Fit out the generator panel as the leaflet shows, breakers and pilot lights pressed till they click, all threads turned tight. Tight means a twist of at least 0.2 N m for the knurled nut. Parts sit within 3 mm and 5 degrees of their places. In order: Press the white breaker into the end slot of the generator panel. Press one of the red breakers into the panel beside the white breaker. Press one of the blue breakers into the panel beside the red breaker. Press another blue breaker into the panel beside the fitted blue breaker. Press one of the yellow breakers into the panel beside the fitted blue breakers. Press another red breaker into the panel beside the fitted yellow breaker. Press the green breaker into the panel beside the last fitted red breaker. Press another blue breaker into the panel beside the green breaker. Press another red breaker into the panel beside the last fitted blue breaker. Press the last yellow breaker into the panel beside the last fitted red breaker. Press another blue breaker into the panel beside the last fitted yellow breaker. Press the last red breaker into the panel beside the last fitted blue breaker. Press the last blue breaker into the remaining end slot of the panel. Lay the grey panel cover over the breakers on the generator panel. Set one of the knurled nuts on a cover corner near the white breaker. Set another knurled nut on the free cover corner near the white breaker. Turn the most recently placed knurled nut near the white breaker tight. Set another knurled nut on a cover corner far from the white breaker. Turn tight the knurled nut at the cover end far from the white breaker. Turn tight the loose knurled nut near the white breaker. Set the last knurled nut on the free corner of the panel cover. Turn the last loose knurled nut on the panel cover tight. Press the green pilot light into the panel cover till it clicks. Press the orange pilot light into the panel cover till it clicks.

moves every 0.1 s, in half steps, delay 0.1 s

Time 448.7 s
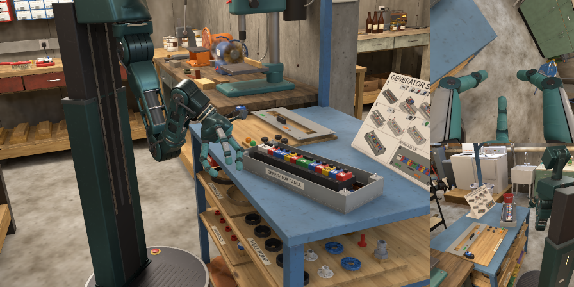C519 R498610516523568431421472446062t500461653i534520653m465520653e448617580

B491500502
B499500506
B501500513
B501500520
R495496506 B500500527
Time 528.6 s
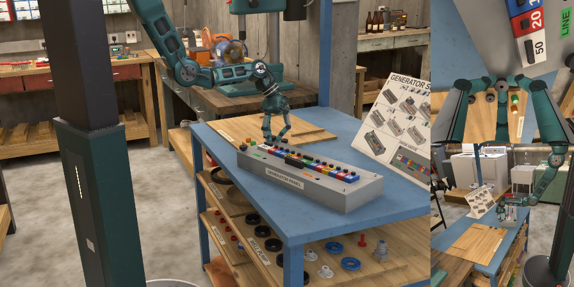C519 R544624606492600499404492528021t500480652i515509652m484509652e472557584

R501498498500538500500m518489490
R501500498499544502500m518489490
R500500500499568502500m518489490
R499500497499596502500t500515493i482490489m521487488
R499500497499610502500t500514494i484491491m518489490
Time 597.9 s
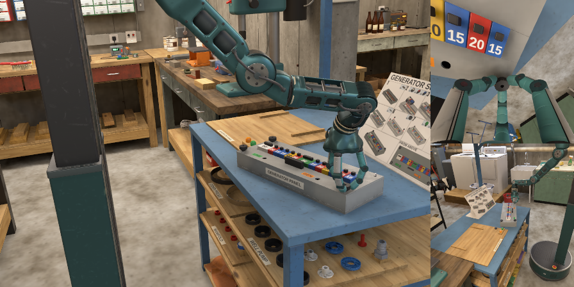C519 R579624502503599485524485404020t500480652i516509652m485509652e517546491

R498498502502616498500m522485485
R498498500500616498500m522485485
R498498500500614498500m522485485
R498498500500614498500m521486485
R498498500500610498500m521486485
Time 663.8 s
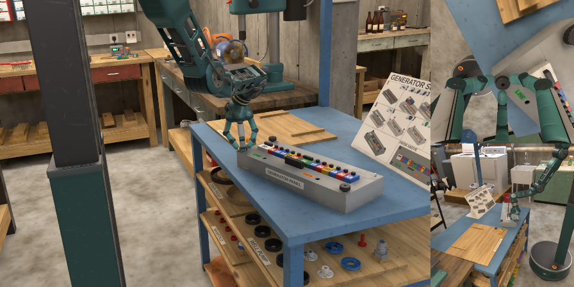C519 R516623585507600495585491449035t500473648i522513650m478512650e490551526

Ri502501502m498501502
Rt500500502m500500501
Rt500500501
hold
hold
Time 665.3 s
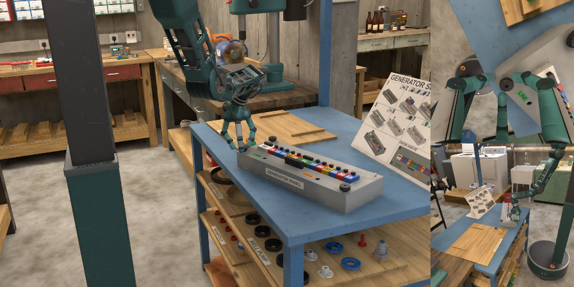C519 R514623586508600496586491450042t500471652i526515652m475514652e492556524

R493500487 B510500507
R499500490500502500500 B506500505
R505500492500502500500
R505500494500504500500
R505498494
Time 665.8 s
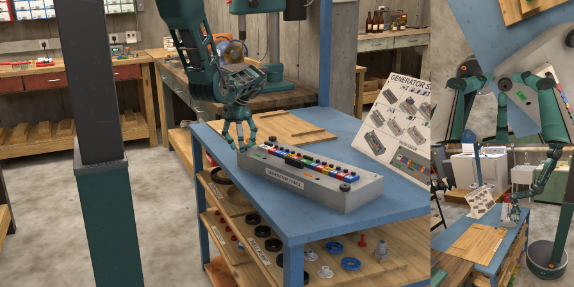C519 R515624586508600496586491449042t500471652i526515652m475514652e493557523

hold
R504500498
hold
hold
hold
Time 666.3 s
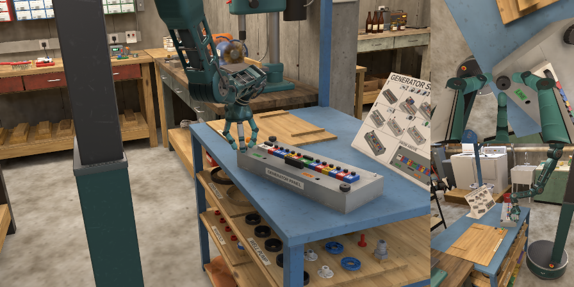C519 R516624585508600495585491448042t500471652i526515652m475514652e493557523

hold
R500478500t500501500i498499500m502499500
R504452504500502500500t500506498i492495497m508496497
R517428524502518500500t500502499i497498499m503498499
R535418548504536502500t500499501i501501501m498501501
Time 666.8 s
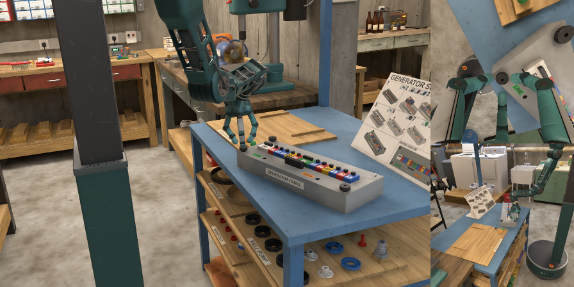C519 R517615587508600496583491444032t500474651i521512651m480512651e493556523

R552424574508554503500
R562436590510566503500t500499501
R566444596510574501500
R567446598512578499500
R565450598512574497500
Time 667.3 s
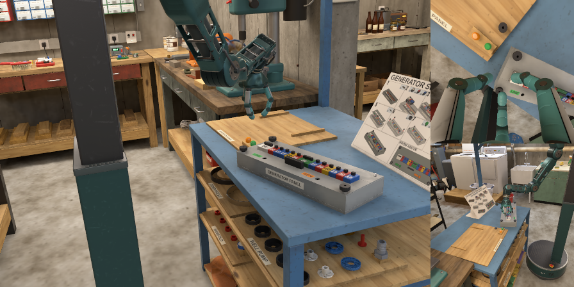C519 R533598610504600500537499407039t500472653i524514653m476514653e502547537

R562458594511566495500
R552486576509548495500
R538516557506530497500
R521534531502514496500
R507534509
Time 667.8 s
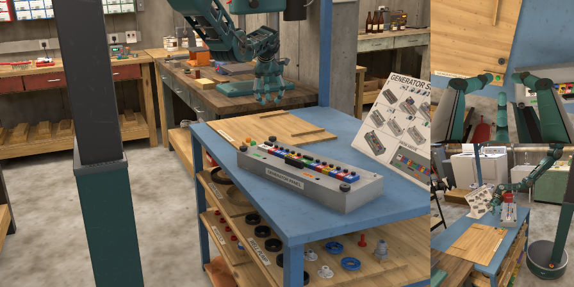C519 R545596628507600504500504400039t500472653i524514653m476514653e508533551

R500522498502500498500
R498508498
hold
hold
hold
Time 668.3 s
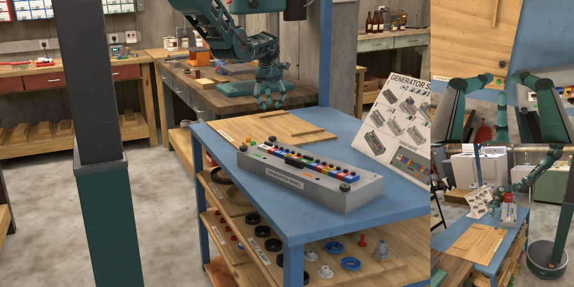C519 R545599627508600505500505400039t500472653i524514653m476514653e508534550

hold
R500504500
R500514498e500512502
R500528498e500530500
R500542500e500540500
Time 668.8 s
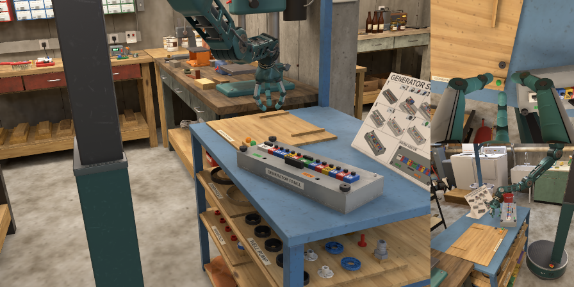C519 R545602627508600505500505400039t500472653i524514653m476514653e508536550

R500552500e502540504
R500550500e502538502
R500542500e500538502
R500536500e500538502
R500536500e500538502
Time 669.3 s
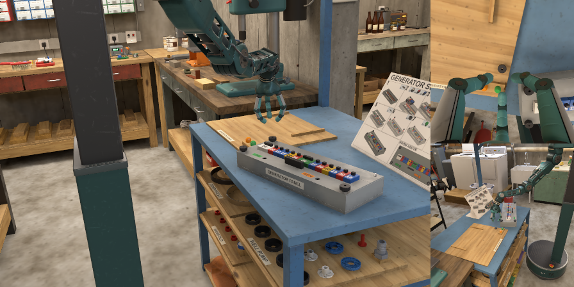C519 R545614627508600504500504400039t500472653i524514653m476514653e508546550

R500534500e500540502
R500538500e500540502
R500540500e500540500
R500540500e500540502
R500538500e500540502
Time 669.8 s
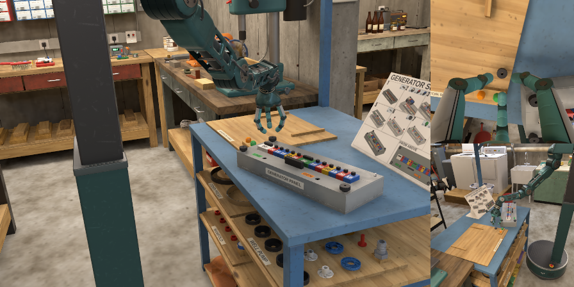C519 R545624627508600504500505400039t500472653i524514653m476514653e508557550

R500534500e500542500
R500522500e498540498
Re498524500
hold
hold
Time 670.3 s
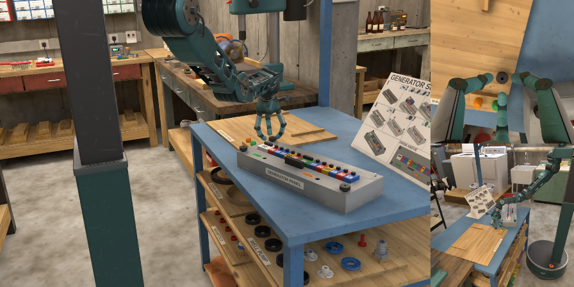C519 R545629627508600505500505400039t500472653i524514653m476514653e508564550

hold
hold
R500512500
R500524500
R500530500
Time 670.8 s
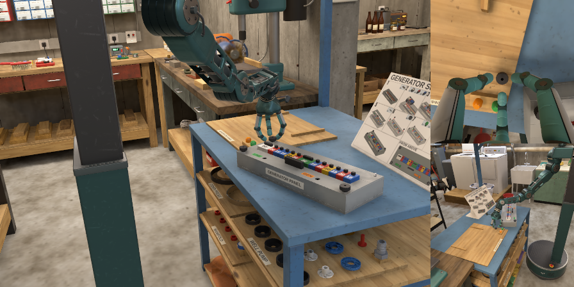C519 R545631627508600504500504400039t500472653i524514653m476514653e508563551

R502526500
R500520500
R500514500
hold
hold
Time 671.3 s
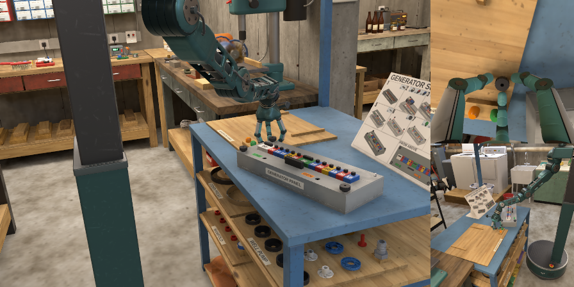C519 R545636628507600504500504400039t500472653i524514653m476514653e509561552

hold
Rt500505500i495497500m505497500
hold
Rt500505500i495497500m505497500
Rt500505500i495497500m505497500
Rt500505500i495497500m505497500
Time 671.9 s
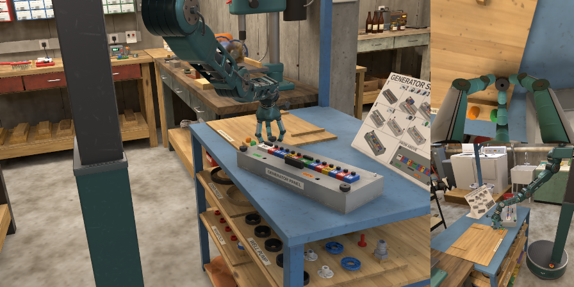C519 R545636628508600505500505400027t500478653i519511653m481511653e509561552

Rt500505500i495497500m505497500
Rt500504498i495497497m505497497
R500502498498500500500t500509495i487493493m513493493
Rt500515492i480489488m519489488
Rt500516492i479488487m520488487
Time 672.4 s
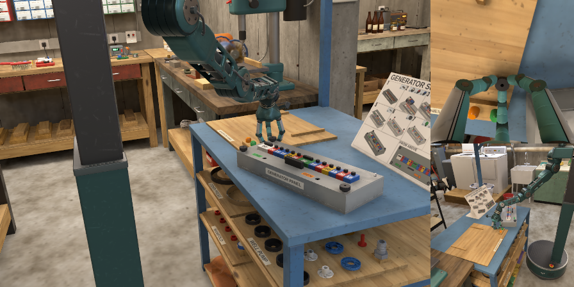C519 R545636627508600504500504400021t500481652i516509653m484509653e509561552

hold
hold
R500472500m519489489
R500440500
R502402498502500498500
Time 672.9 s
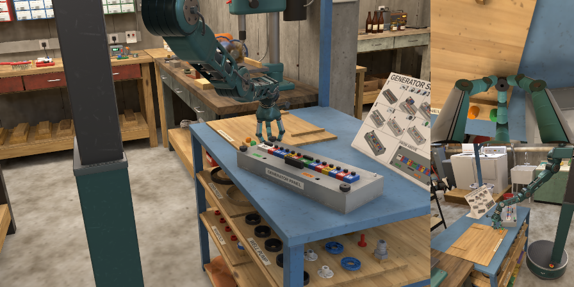C519 R545632628508600504500504400020t500481652i516509652m484509652e508563551

R508384485504498498500
R530404445504494498500
R555444404502490498500
R570480377500484498500
R575494372500482496500
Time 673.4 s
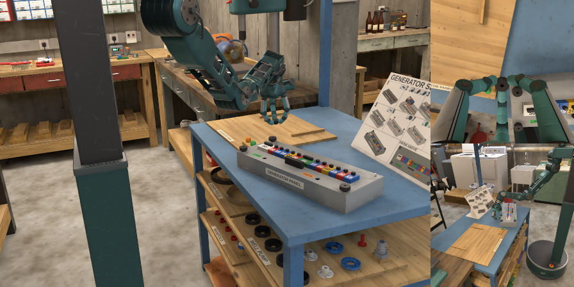C519 R552611614510599508505507400020t500481652i516509652m484509652e511572538

R575502372500480496500
R573502373500478496500
R575502374500476496500
R575500374499476494500
R575502374499476494500
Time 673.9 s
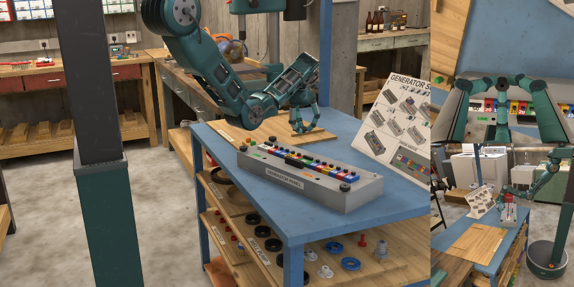C519 R571611581512599511525508403020t500481652i516509652m484509652e518577521

R573502373497476494500
R573500373497478494500
R573500373497478494500
R575500376495480493500
R573500375494482495500
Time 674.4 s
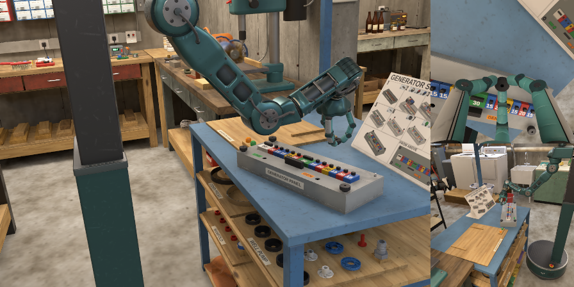C519 R591611548516598513545505411020t500481652i516509652m484509652e530573507

R568504385494484499500
R558512400494488503500
R542516432493492511500
R524518463492496515500
R512518483494498513500
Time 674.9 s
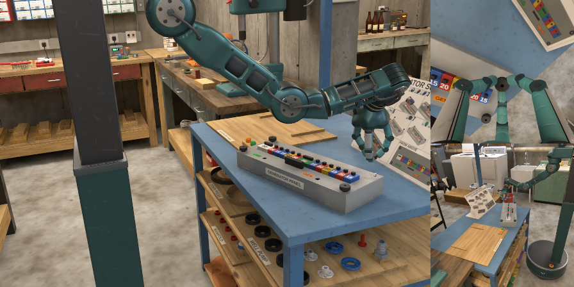C519 R605613523511599510554503416020t500481652i516509652m484509652e544560498

R505520493497498510500
R502512496497498506500
hold
hold
hold
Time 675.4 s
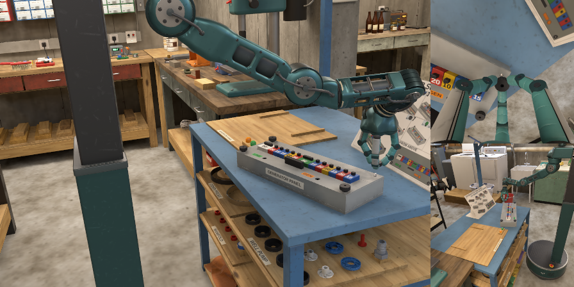C519 R606617522504600508555504417020t500481652i516509652m484509652e548554498

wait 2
R500502500
R500510500e498514500
R500516500e496520500
R498512502e498518500
hold
